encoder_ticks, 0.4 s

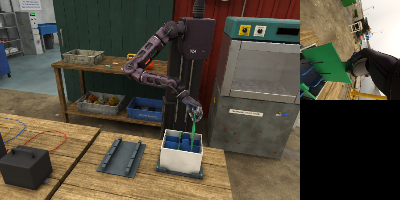R joints 22 48 -51 116 39 -40 -29, 446 -88 1076, 51 -2 -86, 23 97 11, 0, tips 12 36 104, 20 46 105, 5 46 105, -8 33 51, -17 32 46. Torso joints 930. Base. Camera 1254 -410 1570, -90 11 -43, 11 99 4
2298,2589,1472,3373,2488,1595,1716,0,12,36,104,20,46,105,5,46,105,-8,33,51,-17,32,46,930,0,0,2048

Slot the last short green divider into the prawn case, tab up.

2287,2581,1464,3345,2481,1622,1703,0,20,73,79,16,26,95,4,27,93,-8,33,51,-16,32,45,930,0,0,2048
